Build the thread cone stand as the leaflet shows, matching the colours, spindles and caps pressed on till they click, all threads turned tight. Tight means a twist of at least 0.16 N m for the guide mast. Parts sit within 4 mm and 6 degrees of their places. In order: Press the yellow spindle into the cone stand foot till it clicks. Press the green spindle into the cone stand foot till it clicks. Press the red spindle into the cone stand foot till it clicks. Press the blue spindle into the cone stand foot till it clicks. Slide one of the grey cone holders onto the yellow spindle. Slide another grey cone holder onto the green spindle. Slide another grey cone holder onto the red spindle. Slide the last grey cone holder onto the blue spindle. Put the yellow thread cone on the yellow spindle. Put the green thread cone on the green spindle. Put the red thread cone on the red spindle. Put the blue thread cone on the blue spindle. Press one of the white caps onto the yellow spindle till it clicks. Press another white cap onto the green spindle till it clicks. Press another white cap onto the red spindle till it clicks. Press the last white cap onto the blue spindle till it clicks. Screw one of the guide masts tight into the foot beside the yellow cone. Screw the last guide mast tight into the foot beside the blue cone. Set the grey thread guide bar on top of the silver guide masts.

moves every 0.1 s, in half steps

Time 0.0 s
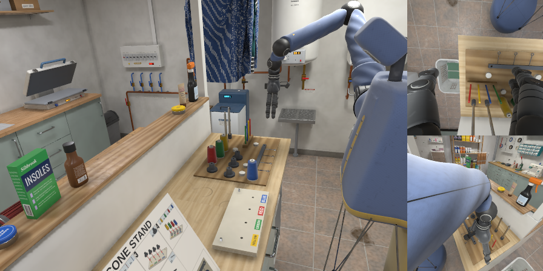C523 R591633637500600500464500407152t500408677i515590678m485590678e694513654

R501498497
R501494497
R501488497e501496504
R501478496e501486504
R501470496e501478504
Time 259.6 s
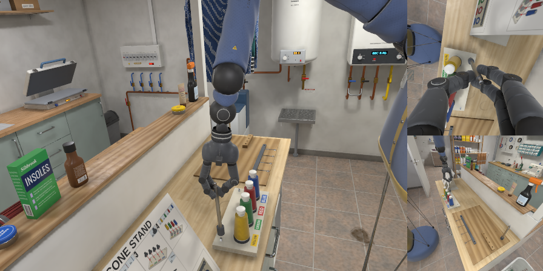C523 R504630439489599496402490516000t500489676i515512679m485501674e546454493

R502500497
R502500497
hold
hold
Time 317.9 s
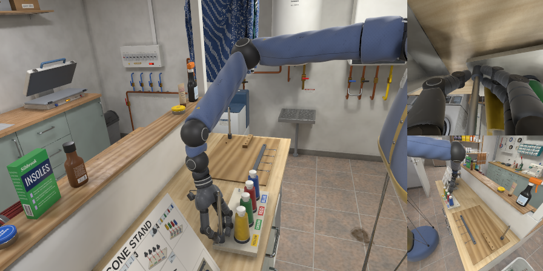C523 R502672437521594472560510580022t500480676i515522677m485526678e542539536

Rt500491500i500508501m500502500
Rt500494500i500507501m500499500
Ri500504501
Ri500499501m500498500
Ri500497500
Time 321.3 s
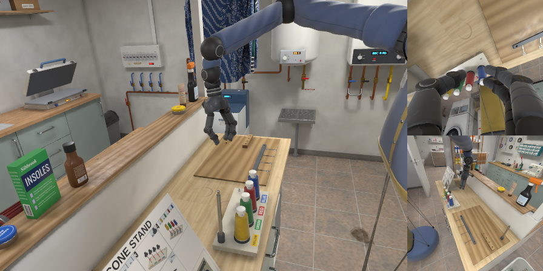C523 R512618517511598481579503561037t500470676i515529678m485529678e593501582

R517500626512512501500e559498532
R516500628510512500500e554500528
R518502629510512500500e553500526
R518502629510514500500e549502522
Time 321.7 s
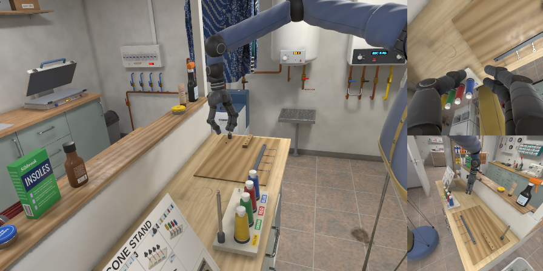C523 R516620548508599487585500552037t500470676i515529678m485529678e605500589

R516502628510514500500
R515500629512512501500
R516502628512512501500
R516500628510512500500e523506510
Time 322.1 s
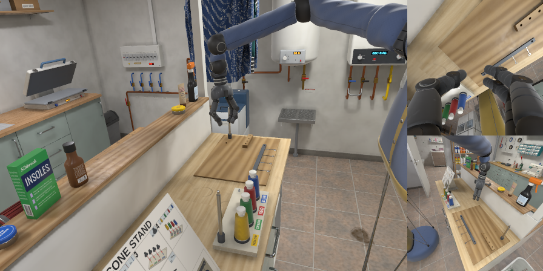C523 R519620576507599492590497544037t500470676i515529678m485529678e615501593

R516500628510512500500e514502505
R515500629511514498500e508504503
R516502628511514498500e503508502
R513500628511512498500e497510500
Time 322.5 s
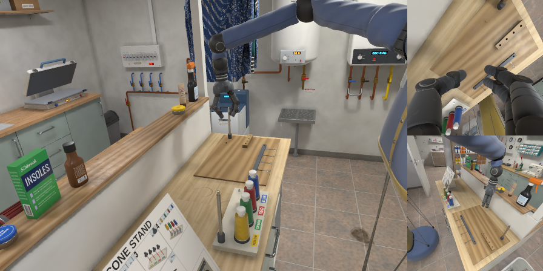C523 R522622604508600496594494535037t500470676i515529678m485529678e618502594

R515500629513512500500e493512500
R515500629513512500500e482512497
R514500626511512498500e473512492
R513500625510512500500
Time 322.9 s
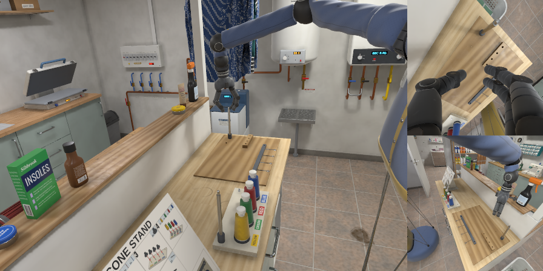C523 R525622632508600502596492526037t500470676i515529678m485529678e617503594

R514500621511512498500
R513498605511510498500
R509498584508508499500
R506496558507506500500
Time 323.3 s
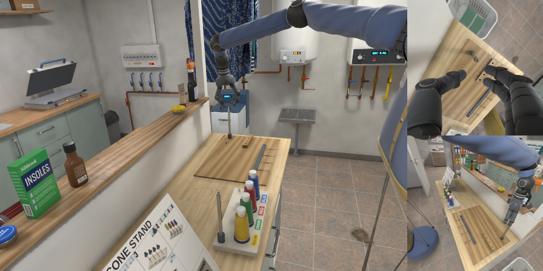C523 R528623654510599505598489518037t500470676i515529678m485529678e610507592

R503496532506504499500
R500496513
hold
hold
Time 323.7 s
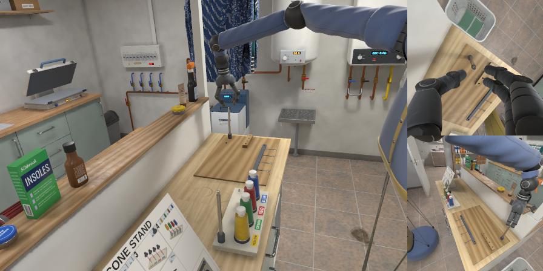C523 R528623657510599507598489517037t500470676i515529678m485529678e607508591

R501494496502500501500
hold
hold
R501522496t500504500i500496500m500496500
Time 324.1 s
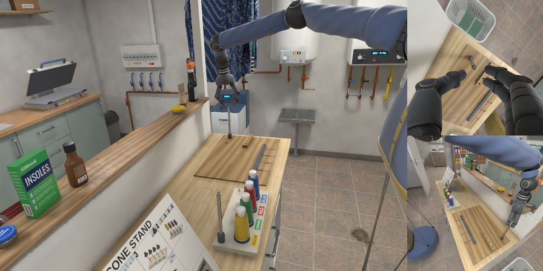C523 R528623657510599507598489517037t500470676i515529678m485529678e608508591

R501546496t500505500i500495500m500495500
R502560497i500495500m500495500
R502558497t500505500i500495500m500495500
R502548497t500505500i500495500m500495500
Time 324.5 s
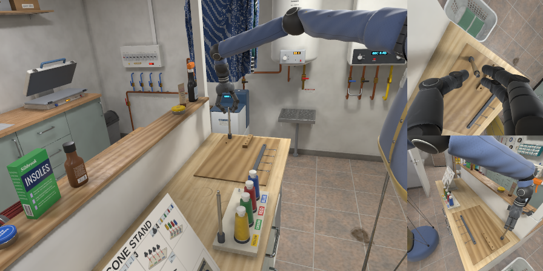C523 R528636657510599507598489517024t500476676i515523678m485523678e605514591

R504532495i500495500m500495500
R504516495t500505500i500495500m500495500
R504504495t500504500i500495500m500495500
R501498496t500504500i500495500m500495500
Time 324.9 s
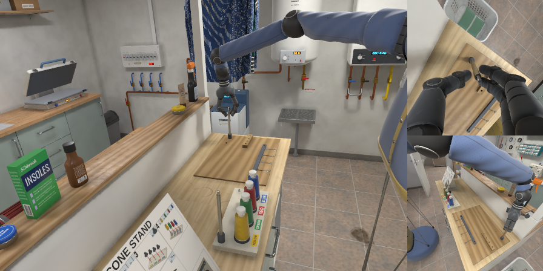C523 R528640657510599507598489517013t500482676i515517678m485517678e605517591

Rt500504500i500495500m500495500
Rt500504500i500495500m500495500
Rt500504500i500495500m500495500
Rt500499500i500500499m500495500
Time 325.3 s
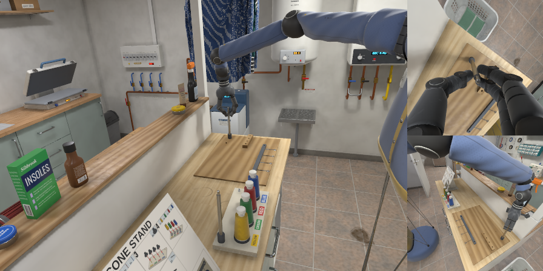C523 R528640657510599507598489517005t500485677i515513679m485511678e605517591

Rt500499500i500500499m500495500
Rt500507497i500493497m500496498
Rt500515494i500487496m500492496
Rt500520491i500483494m500489494
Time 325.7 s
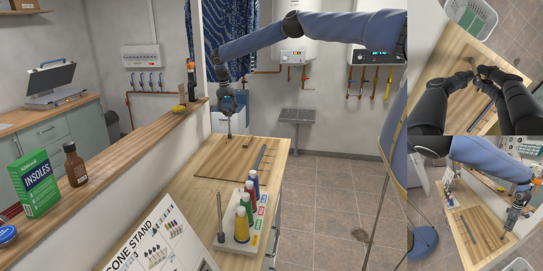C523 R528640657510599507598489517000t500487676i515513678m485505676e605517591

Rt500517492i500483493
R504492495t500516492i500481492
R504490495
R502484497
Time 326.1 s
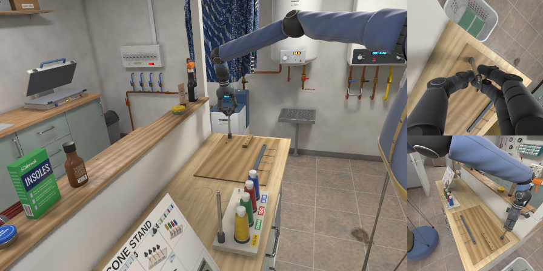C523 R528640657510599507598489517000t500488675i515514678m485501674e605517591

R502476497
R502464494
R503454490500498500500e488482493
R502452474500490500500
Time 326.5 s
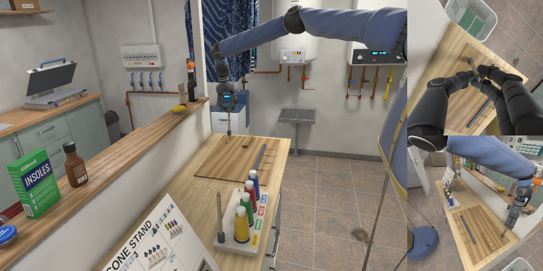C523 R528633656510599508598489518000t500489675i515514678m485501674e607513591

R502454451500480500500
R504466425500470500500
R504476402498460499500
R503484384498450499500
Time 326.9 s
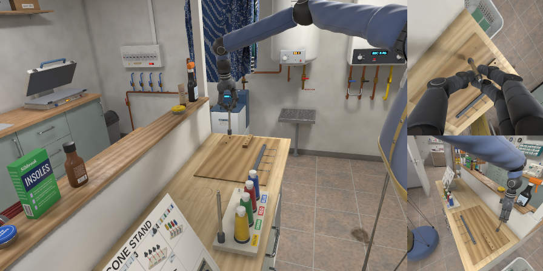C523 R528627640507599510590489542000t500489675i515514678m485501674e617505594

R501490370498444499500
R500494364498442499500e526482505
R500498364497442500500e520484503
R501500363496442499500e520510507
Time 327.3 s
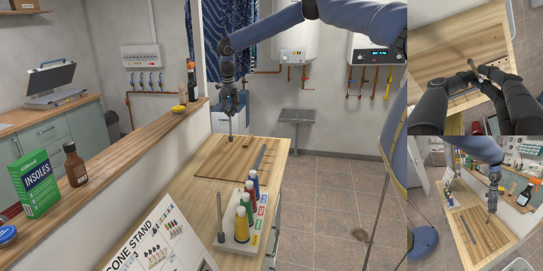C523 R528626612503599513565489575000t500489675i515514678m485501674e625499596

R504502362497442498500e514522508
R504502365498442499500e503508502
R502502366497442500500
R500500364496442499500
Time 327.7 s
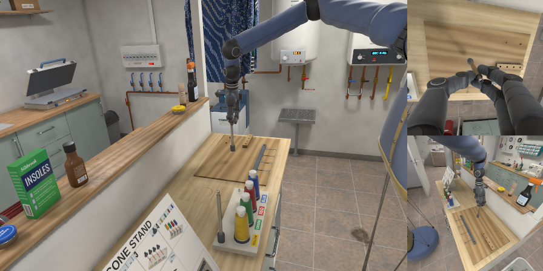C523 R528627584497599513529488595000t500489675i515514678m485501674e627500596

R501500363497442498500
R501502363498442499500e472492491
R502502366497442500500e467490487
R502500366497442500500t500515494i500480492e459490484
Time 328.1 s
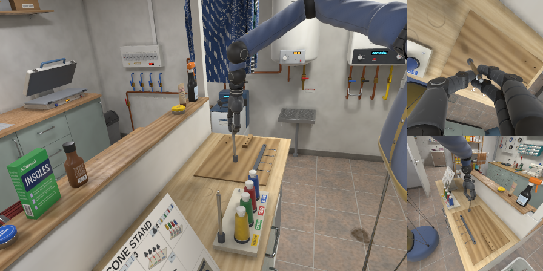C523 R528628556493599511487488598000t500489675i515514678m485501674e621498594

R502500366498440499500
R502500366498442499500
R500502367496442499500e444494475
R500500377496446499500e445492473
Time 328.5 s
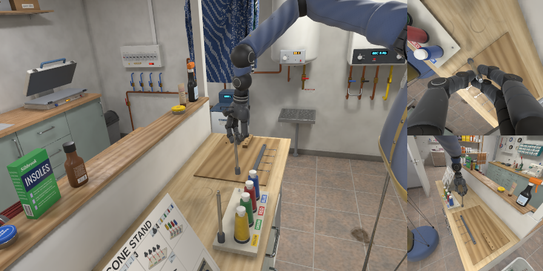C523 R528629532490599508451488587000t500489676i515514679m485501674e609495589

R501498390498454499500
R502498411498462499500
R500500430497470500500
R502500451497480500500
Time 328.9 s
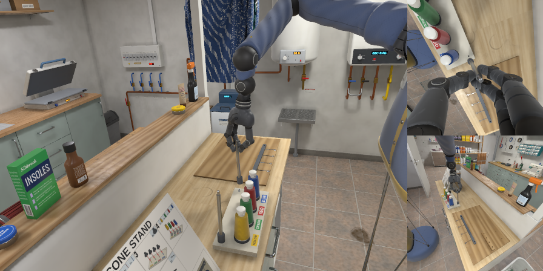C523 R528629512488599504427489567000t500489676i515514679m485501674e598494583

R502498471498488499500
R501500486500494500500
R500502493
R501504496
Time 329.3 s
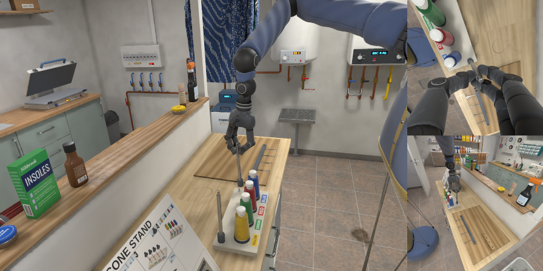C523 R528630509488599503424489565000t500489676i515514679m485501674e595494582

R501502498
R501502498
Rt500514493i500479491
R502500497
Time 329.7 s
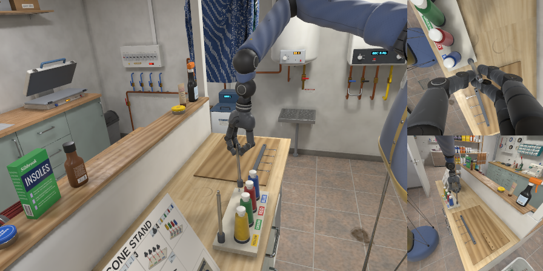C523 R528631509488599503424489565000t500489676i515514679m485501674e595495582

hold
hold
hold
R502498497499500504500
R504498495500500507500
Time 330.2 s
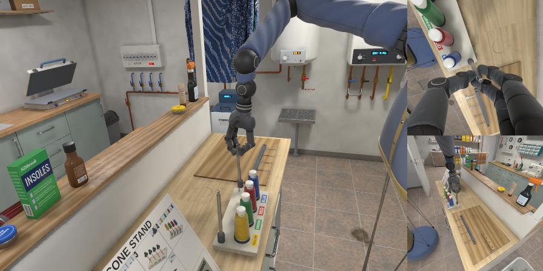C523 R528631509487599503425488565000t500489676i515514679m485501674e596496583

R506498495500500507500
R506498495500500507500
R505498494
hold
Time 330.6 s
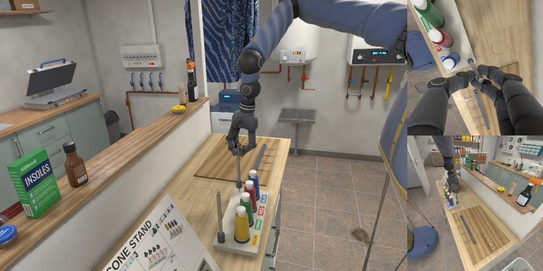C523 R529631509483598503425485565000t500489676i515514679m485501674e598497584

hold
hold
R501500498
R501506498
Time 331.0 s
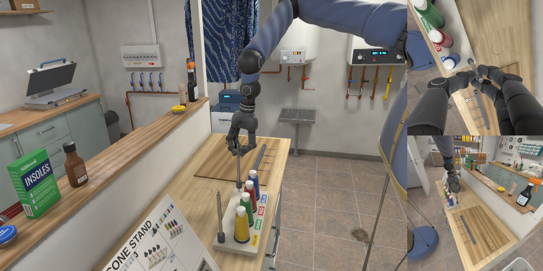C523 R529632509483598503425485565000t500489676i515514679m485501674e598497584

R501510498e499506502
R501510498e500506503
R501508498e498500499
R502510497e498498499
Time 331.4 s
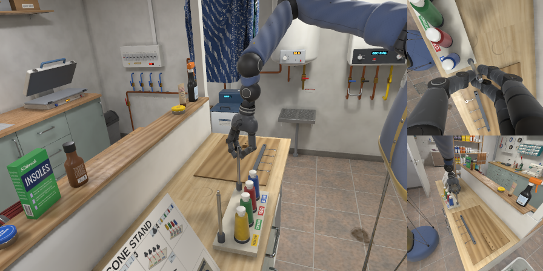C523 R529634509483599503425485565000t500489676i515514679m485501674e596497584

R501508496e497496498
R502508497e498498499
Re500498497
R501502498i500478490
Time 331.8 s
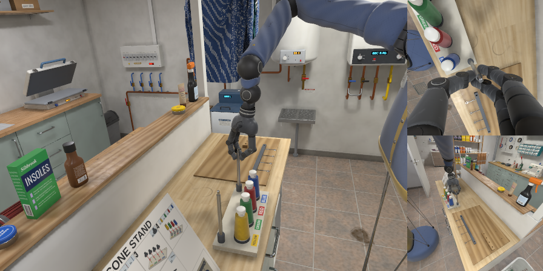C523 R529636509483598503425485565000t500489676i515514679m485501674e595495582

hold
hold
R502502497500524500500e493518500
R505502494500550500500
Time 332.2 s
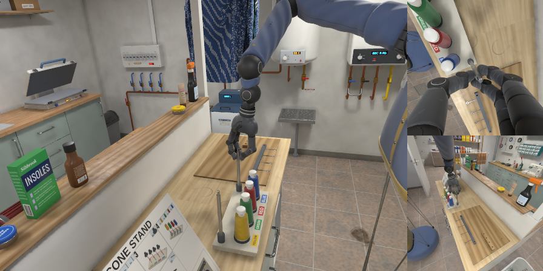C523 R529636509483598503426485566000t500489676i515513679m485501674e594496582

R503502490503570500500
R503502490503580500500
R501500488501586498500
R500500490500588500500
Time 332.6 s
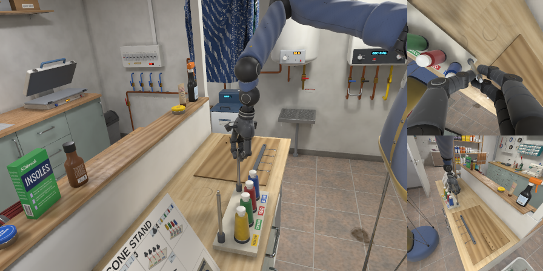C523 R529636508487598512476485596000t500489676i515513679m485501674e586497577

R500502490500590500500e456504469
R500500490503592500500
R497500490501596498500
R497502490501600498500
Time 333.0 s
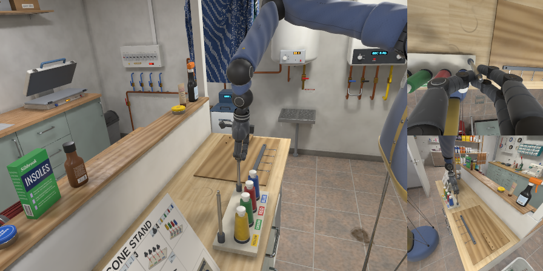C523 R528636506497599517540486590000t500489675i515513679m485501674e577498571

R496502492501604498500e477520487
R496502492501608498500e483522492
R495500494500612500500e496526502
R495502494500614500500
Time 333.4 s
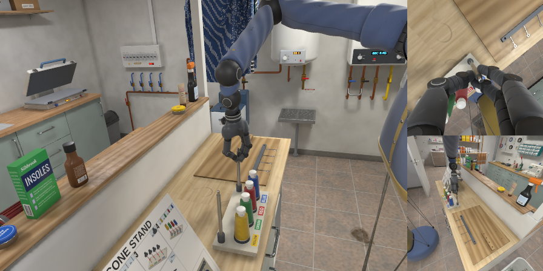C523 R527636506510599514592485536000t500489675i515513679m485501674e574501569

R495502496500614500500
R496502499501614498500t500513494i500479490e524538528
R496502499501616498500
R497502500500616500500e544538538
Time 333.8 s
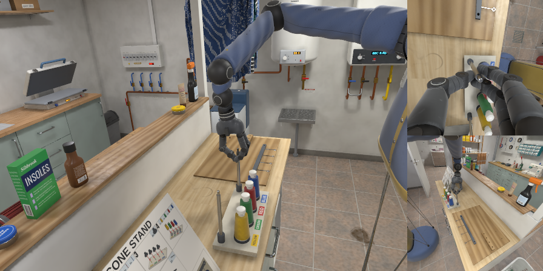C523 R525636507518598502589485456000t500488676i515513678m485501674e578508574

R499502502500614500500
R499502502500612500500
R500502503500608500500e560540543
R503502502499606502500
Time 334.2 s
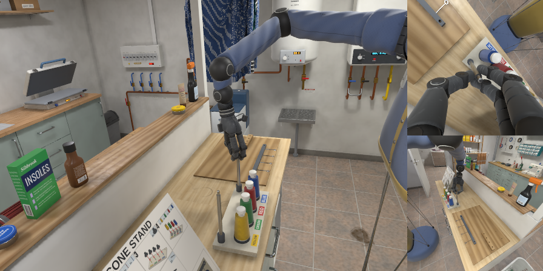C523 R525636508514598489530486406000t500488676i515513678m485500674e589515583

R504502501499606502500e565534537
R504502501500604500500
R506502499500602500500
R508502499499600502500e557530528
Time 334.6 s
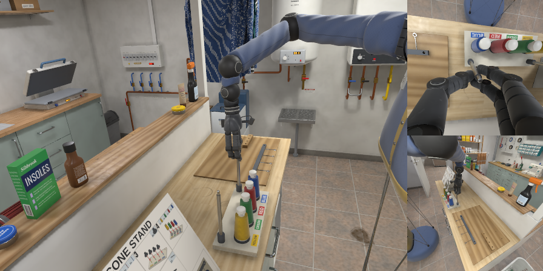C523 R525636510502599483458486410000t500488676i515512678m485500674e601521590

R508502499499598502500
R510502497499596502500
R509502494499596502500
R509502494500594500500
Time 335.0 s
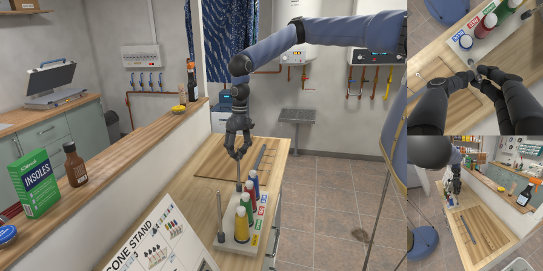C523 R527636510490598486410485459000t500488676i515512678m485500674e610525593

R509502494500592500500e508506503
R508502493500588500500e498500499
R509500492502584501500e490504497
R506500492502568501500
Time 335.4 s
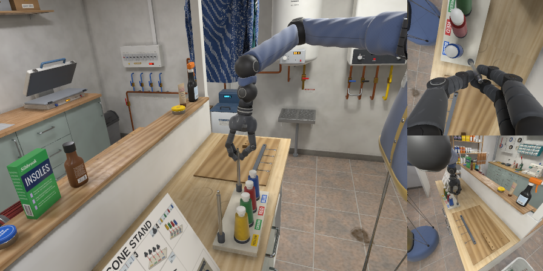C523 R528636510483598494403485521000t500488675i515513678m485500674e609526593

R505502494500546500500
R505502494500532500500
R504502495500528500500e503544500
R504500495500522500500e507560500
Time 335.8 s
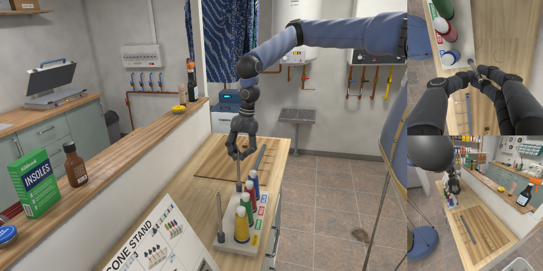C523 R528636510482598499413485547000t500488675i515513678m485500674e607529592

hold
hold
hold
Rt500512495
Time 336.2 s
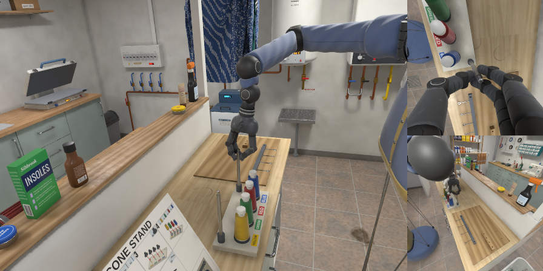C523 R528636509482598499415485551000t500489675i515513678m485500674e607534592

Rt500506498i500490496m500498499
Rt500499500i500500501m500501500
Rt500498500i500501500m500502500
R501502498t500497500i500502500m500503500
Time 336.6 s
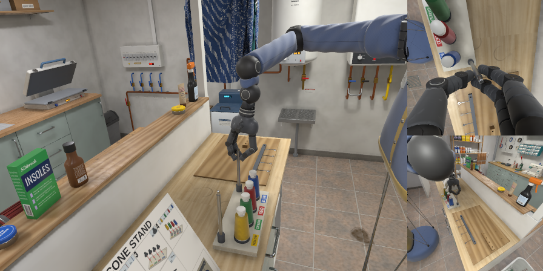C523 R529636509482598499415485551000t500487676i515515679m485501674e607534592

Rt500496500i500503499m500504500
Rt500492500i500507499m500513502
R502496497i500507499m500515503
Rt500495501i500504500m500513503
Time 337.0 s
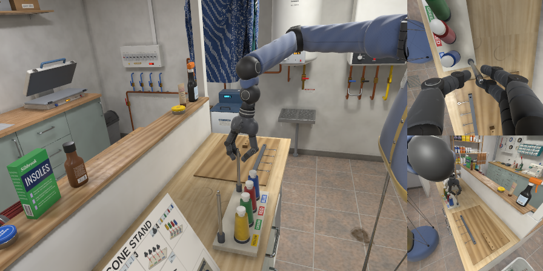C523 R529637509482598499415485551016t500479676i515521678m485514676e607534592

Ri500501500m500508502
hold
R500498497500486500500i500499500m500503501e506480502
R498498499500462500500e514470505
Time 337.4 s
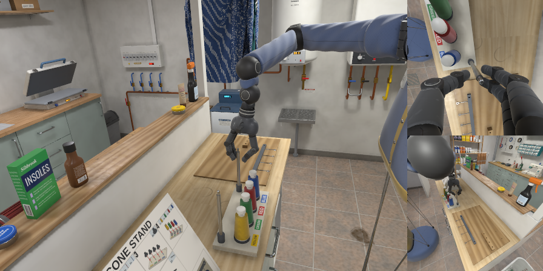C523 R529637509482598499413485548021t500478677i515522678m485520677e607532592

R497496500500438500500
R496496502500424500500
R496498502500418500500e521494509
R493498500500414500500
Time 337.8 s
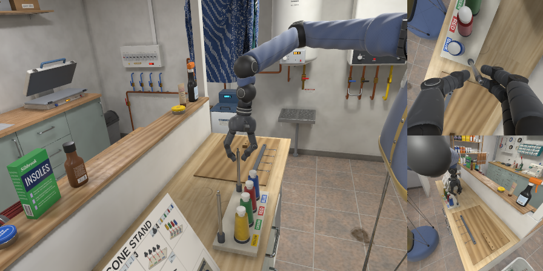C523 R527637510486598490402485491021t500478677i515521678m485521678e611529594

R491496498498410499500
R492496497498408499500
R494498495499406502500e485486493
R494498495499406502500
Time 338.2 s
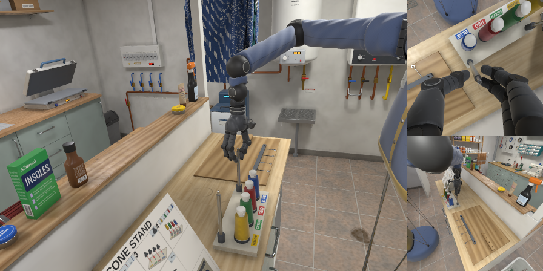C523 R526637510495598483429485431021t500478677i515521678m485521678e608527593

R493496492500404500500
R494498491501402498500
R496496489503400500500e442476471
R496496489502398501500e443472469
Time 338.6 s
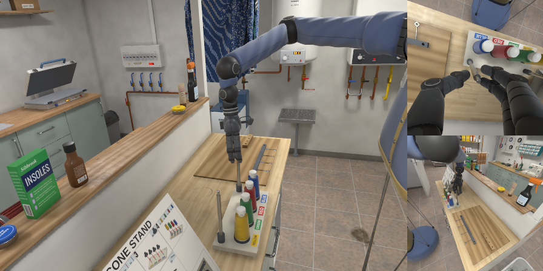C523 R525637509508599485492485401021t500478677i515521678m485521678e598523588

R498496489502398501500e443470466
R501496488503396502500
R501494488502392504500
R506496489502390504500e457474470
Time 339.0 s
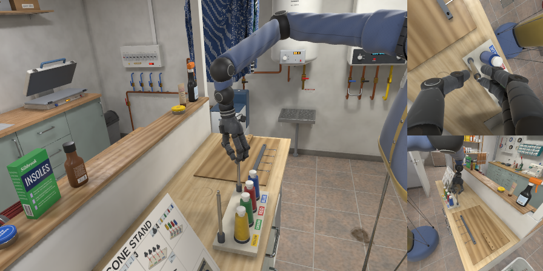C523 R525637507513599493556487418021t500478677i515521678m485521678e587517582

R508496489501388506500e468472476
R508496489501388506500e476474482
R509496492500390507500e488480489
R509498494498394506500e500482497
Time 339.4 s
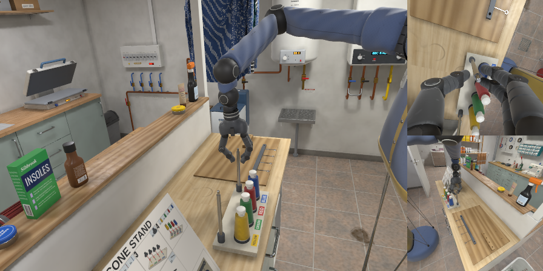C523 R526637506509600504599491494021t500478677i515521678m485521678e582511577

R510496497496396505500e509486504
R510496497495398504500e516488509
R508498499495402504500e522492514
R507496500495404504500
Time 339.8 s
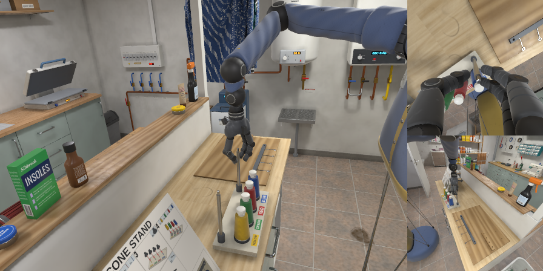C523 R527637506503600506583494556021t500478677i515521678m485521678e584508578

R506496502494404501500
R506496502496404499500e524492515
R506496502496406499500
R504496501496406499500
